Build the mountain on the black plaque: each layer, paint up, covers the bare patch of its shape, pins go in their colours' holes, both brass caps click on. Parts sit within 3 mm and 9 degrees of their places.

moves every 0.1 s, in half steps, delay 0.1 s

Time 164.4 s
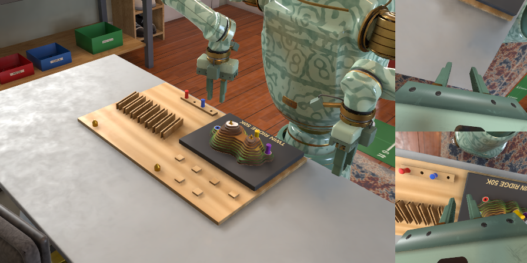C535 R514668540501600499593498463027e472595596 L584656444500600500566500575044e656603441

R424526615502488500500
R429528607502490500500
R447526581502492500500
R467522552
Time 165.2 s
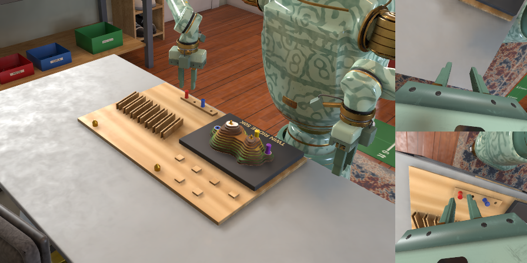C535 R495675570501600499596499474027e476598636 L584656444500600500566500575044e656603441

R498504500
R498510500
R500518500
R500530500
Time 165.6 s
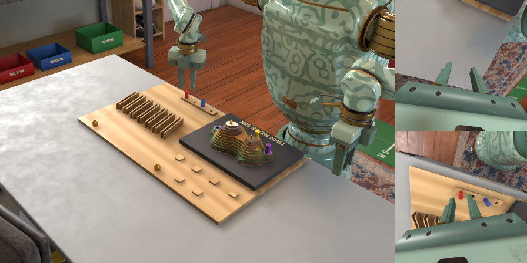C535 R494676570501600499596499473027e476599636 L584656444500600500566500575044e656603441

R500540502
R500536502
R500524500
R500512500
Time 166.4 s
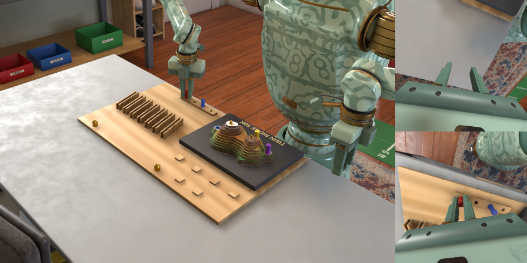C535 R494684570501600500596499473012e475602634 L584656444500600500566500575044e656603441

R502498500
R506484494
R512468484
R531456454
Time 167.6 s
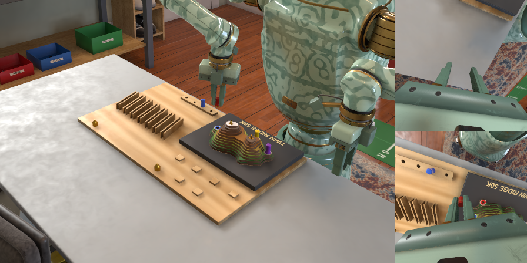C535 R519669532500600500596500473012e473596588 L584656444500600500566500575044e656603441

R551508425
R531518454
R512520480
R502516494
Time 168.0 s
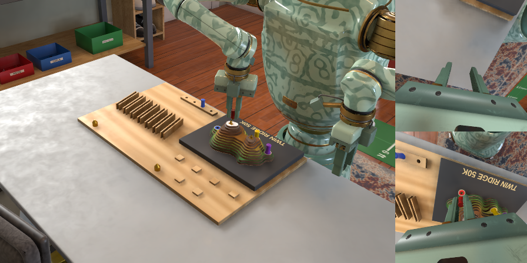C535 R528671519500600500596500473011e480598570 L584656444500600500566500575044e656603441

hold
hold
hold
R498514502502500504500
R498524504502500510500
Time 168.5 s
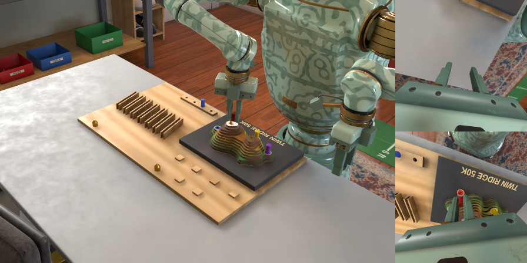C535 R528672519500600500596500473011e480599569 L584656444500600500566500575044e656603441

R500528504502500512500
R500526502502500512500
R500520502
R502512502
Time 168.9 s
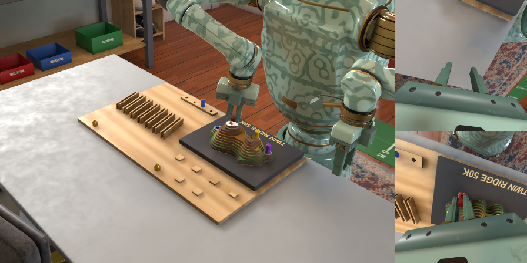C535 R527678519492600502596508473011e483600565 L584656444500600500566500575044e656603441

R502508500
hold
R502504500500500498500
R504504500500500496500
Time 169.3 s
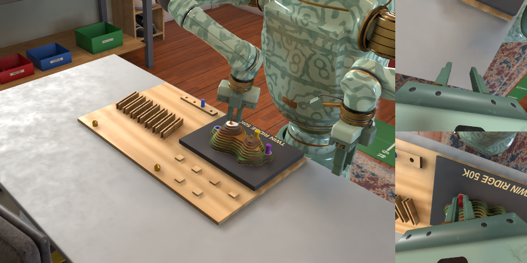C535 R528679519492600501596508473012e483600565 L584656444500600500566500575044e656603441

R500504500498500490500
R498506502494500486500
R498506502496500488500
hold
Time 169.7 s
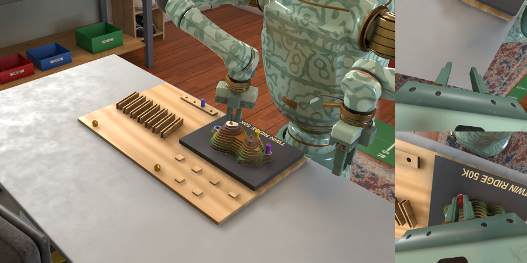C535 R528679519498600500596502473011e481603568 L584656444500600500566500575044e656603441

hold
hold
R500504500
R500506500500500500510
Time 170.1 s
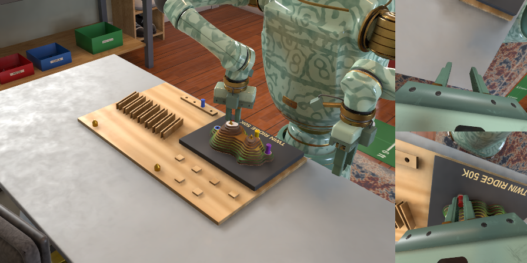C535 R528680519500600500596499474011e480603569 L584656444500600500566500575044e656603441

hold
hold
hold
R502498502
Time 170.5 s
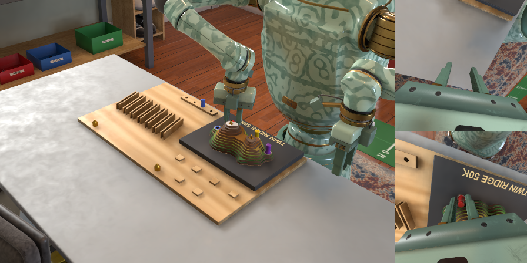C535 R527680519501600500596499474021e480604569 L584656444500600500566500575044e656603441

R500482502
R498462504500504500505
R494450512500518500500
R488450524500538500500
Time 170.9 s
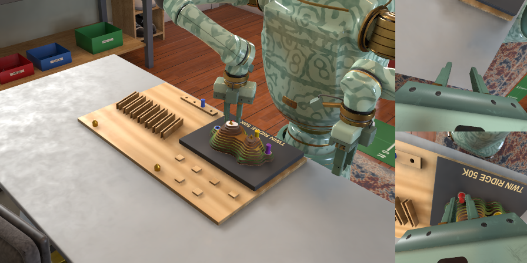C535 R527675520501600499596499471027e480601570 L584656444500600500566500575044e656603441

R479470538500560500500
R473494550500576500500
R471508554502584500500
R471512554502584500500
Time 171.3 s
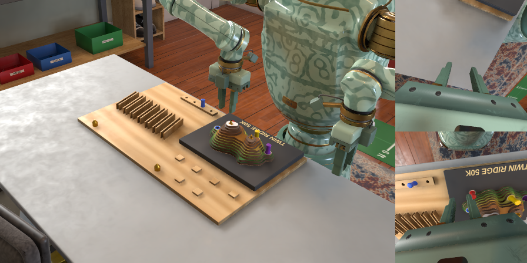C535 R522670530500600499567499426027e475600582 L584656444500600500566500575044e656603441

R471512554500584500500e479522566
R469510554500584500500e481524570
R469510556500586500500
R471512556502586500500
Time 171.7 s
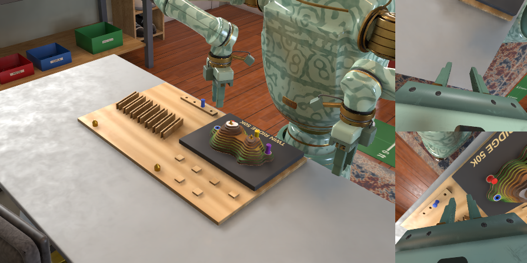C535 R516671539500600499520499402027e471604592 L584656444500600500566500575044e656603441

R471510554500584500500
R471512554500584500500
R471512554500582500500
R473514550502576500500
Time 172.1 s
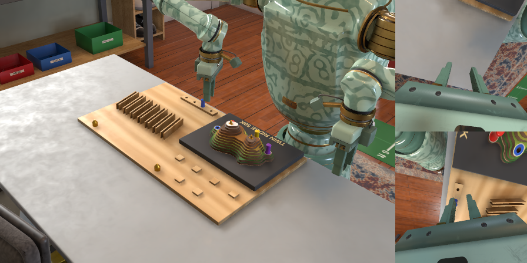C535 R510673552500600499453499412027e470610612 L584656444500600500566500575044e656603441

R482514536502556500500
R490514522500536500500
R496510510500516500500
hold
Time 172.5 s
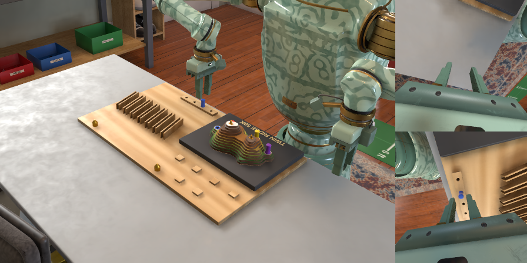C535 R507675557500600500429500429026e471612619 L584656444500600500566500575044e656603441

hold
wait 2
R500510500
R500518500
R502530500
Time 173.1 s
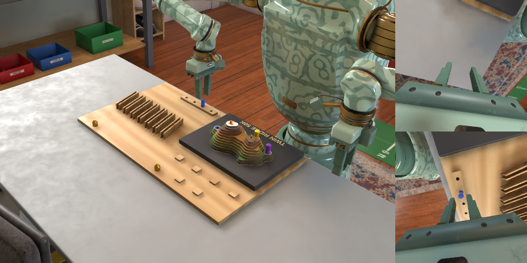C535 R507677557500600500429500429026e471613619 L584656444500600500566500575044e656603441

R502538498
R502534498
R500524500
R500512500
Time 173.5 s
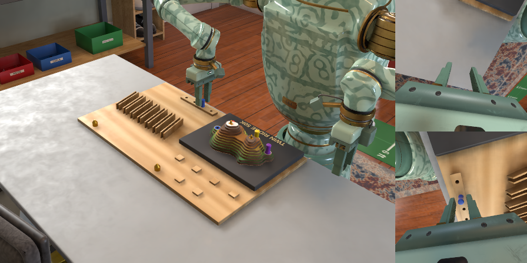C535 R507682557500600500429500429026e471616619 L584656444500600500566500575044e656603441

R500504500500502500473
hold
hold
hold
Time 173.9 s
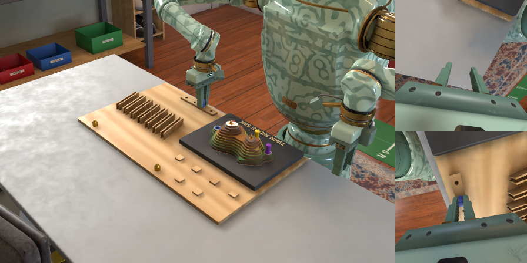C535 R507684557500600500429500430012e471617618 L584656444500600500566500575044e656603441

R502500500
R504484490
R506468474
R515454432
R523452400
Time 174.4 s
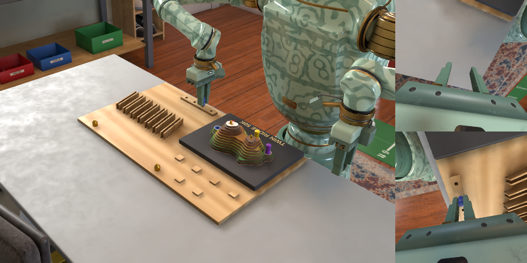C535 R507680555500600500429500430011e471615616 L584656444500600500566500575044e656603441

R528454378
R530458372
R530464376
R527472390
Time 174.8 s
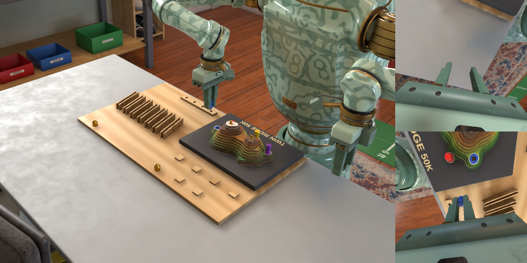C535 R513669528500600501429501430011e474610584 L584656444500600500566500575044e656603441

R517490424
R509506460
R502510486
hold
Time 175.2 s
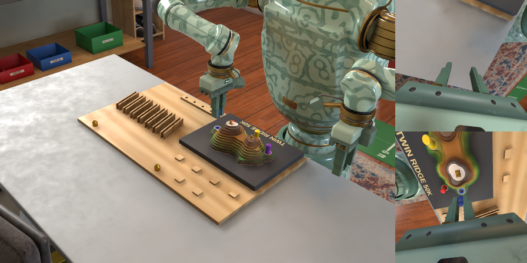C535 R516667514500600501429500430011e477609574 L584656444500600500566500575044e656603441

hold
hold
R500514502502500498500
R500524500506500494500
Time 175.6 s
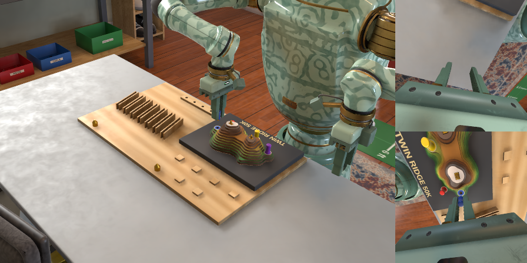C535 R516668514500600500429500430011e477610574 L584656444500600500566500575044e656603441

R502528500508498492500
R502526500508500492500
R502520502506500494500
R500512500502500498500
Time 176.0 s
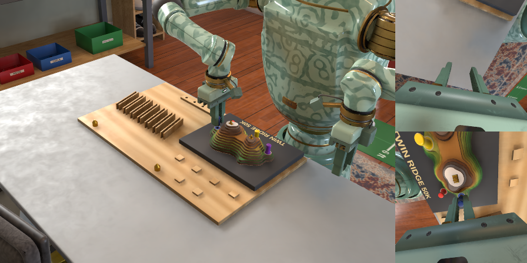C535 R516673514505600506429508430011e478613573 L584656444500600500566500575044e656603441

R500508500
R500506500
R498504500498500502500
R498502498496500504500
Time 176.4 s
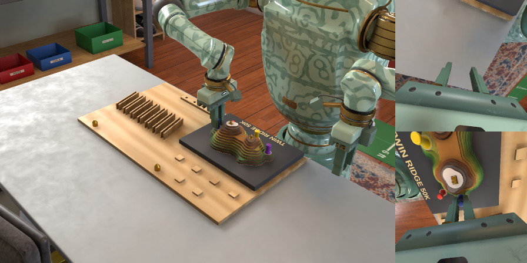C535 R516674514506600506429508430011e478614573 L584656444500600500566500575044e656603441

R500504500492500508500
R502506502490500510500
R502504502492500508500
hold
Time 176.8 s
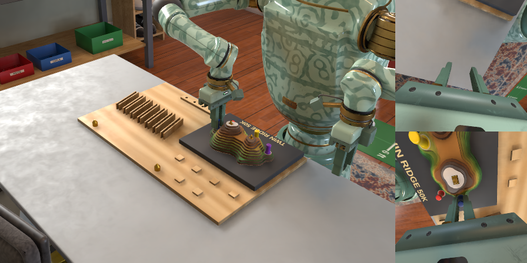C535 R516675514500600501429500430011e478614574 L584656444500600500566500575044e656603441

hold
hold
R500504502
R500506502500500500510
hold
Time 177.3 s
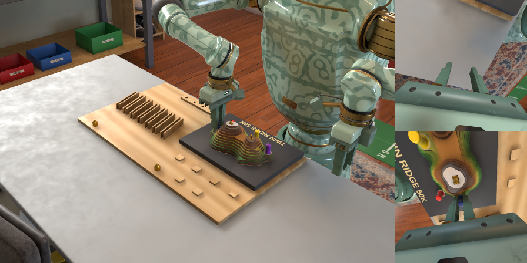C535 R516675514499600500429499430013e478614574 L584656444500600500566500575044e656603441

hold
hold
R502498500
R500482500
R494464502500504500508
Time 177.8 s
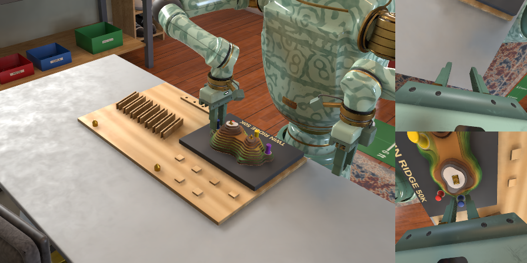C535 R516675514499600500429499430021e478614574 L584656444500600500566500575044e656603441

R470456506500518500500
R442462511500534500500
R408484517500552500500
R386506520500566500500
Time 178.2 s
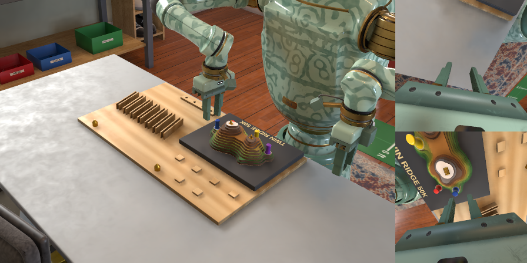C535 R508666515499600500418499443029e475609581 L584656444500600500566500575044e656603441

R376518522500574500500
R374520522500574500500e489516550
R374520522500574502500
R374520522500574502500
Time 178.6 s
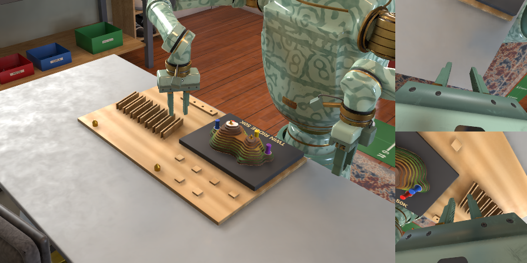C535 R485669519500600500401500485029e472612590 L584656444500600500566500575044e656603441

R374522520500574502500
R374520520500572500500
R376520522500572500500
R376520522500574502500
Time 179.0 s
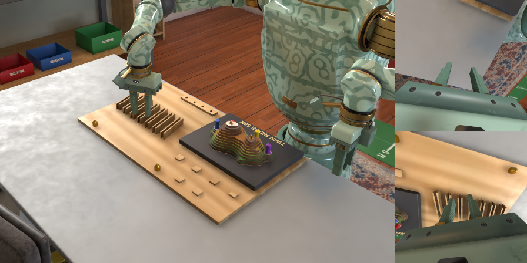C535 R458673523500600501408500538029e472615594 L584656444500600500566500575044e656603441

R378522520500572502500
R386520516500566502500
R416520513500550502500
R450518507500530504500
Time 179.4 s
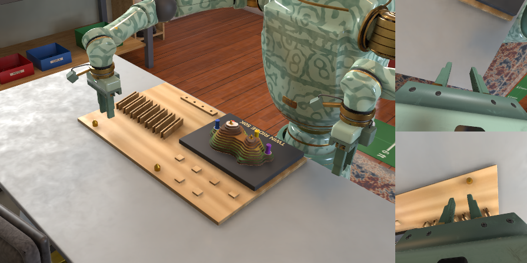C535 R433677528501600500439500579029e474616587 L584656444500600500566500575044e656603441

R476512502500514504500
hold
hold
hold
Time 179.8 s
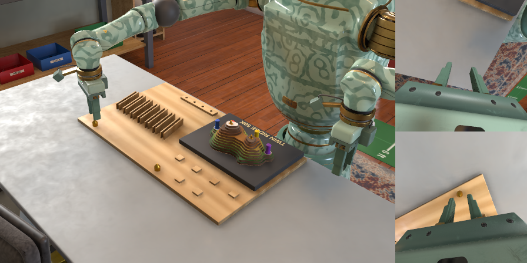C535 R426679529500600500451500587029e476617581 L584656444500600500566500575044e656603441

hold
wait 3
R502500498
hold
hold
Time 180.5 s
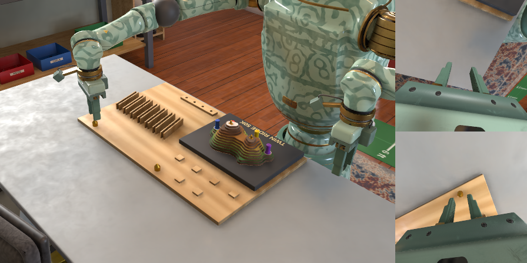C535 R426679529500600500451499587029e476617581 L584656444500600500566500575044e656603441

R500502500
R500508500
R500520500
R498530500
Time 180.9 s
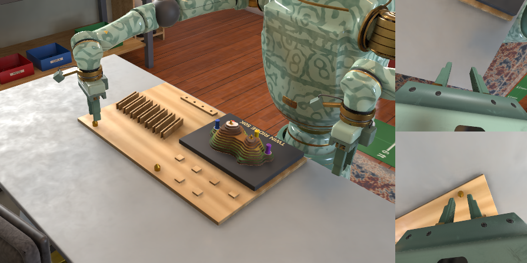C535 R426680529500600500451499587029e476618580 L584656444500600500566500575044e656603441

R498532500
R500524498
hold
R500504500500500500471
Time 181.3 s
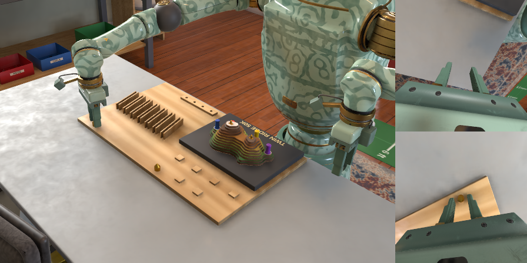C535 R426685528500600500450499587029e477620578 L584656444500600500566500575044e656603441

hold
hold
hold
R504492498
R514478494
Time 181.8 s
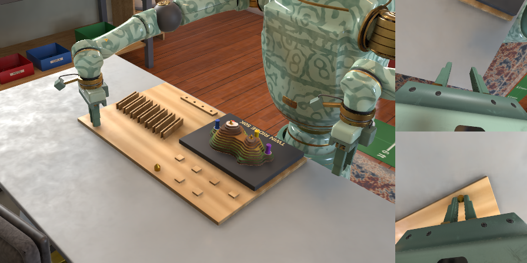C535 R426685529500600501450499587015e477620578 L584656444500600500566500575044e656603441

R540464487
R578462475
R608464465
R625468460
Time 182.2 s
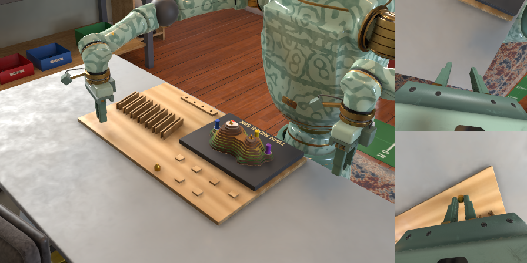C535 R434679525499600500451499587015e474618585 L584656444500600500566500575044e656603441

R629470458e496494504
R631472458e502498488
R631474458
R633474456
